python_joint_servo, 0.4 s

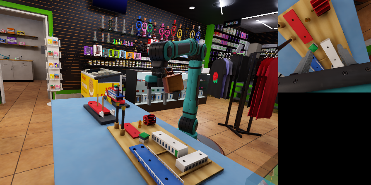R joints -17 2 99 3 79 -52, 647 186 173, 0 5 -100, -93 37 2, 66. Camera 1092 627 344, -59 -78 -21, -80 59 7
arm.servo_j([-0.290, 0.028, 1.724, 0.048, 1.376, -0.915])
arm.gripper.move(0.066)

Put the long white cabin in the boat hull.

arm.servo_j([-0.397, 0.116, 1.733, 0.059, 1.265, -1.058])
